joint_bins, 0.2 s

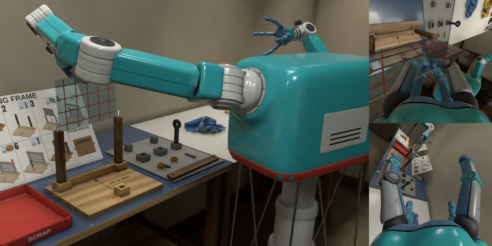R joints 49 50 7 81 -53 87 -139, 496 -288 451, 10 99 -7, 99 -10 7, 126, tips 0 -73 123, 72 0 123, 0 72 123, -72 0 123. L joints 72 91 -58 68 -46 97 -30, 455 489 347, 11 -58 -80, 82 -41 40, 0, tips 0 6 121, 7 0 123, 0 -8 122, -7 0 122. Torso joints 461. Base. Camera -737 916 599, 79 -53 -30, -55 -84 4

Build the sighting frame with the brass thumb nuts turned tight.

128 128 128 128 128 128 128 255 128 128 128 128 128 128 128 128 128 128 128 128 127 128 127 131 125 127 130 0 128 128 128 128 128 128 128 128 128 128 128 128 128 128 128 128
